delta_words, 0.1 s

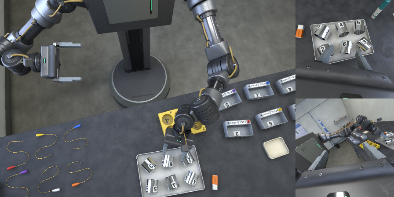R -256 638 358, 100 7 4, 2 26 -96, 110. L 102 880 54, -14 80 -58, -97 0 24, 70. Camera 988, -1 95 33, 100 1 0

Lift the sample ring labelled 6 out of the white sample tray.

R right 1 up 1 away 1 L left 11 down 7 near 5 tipaway 2 ccw 1
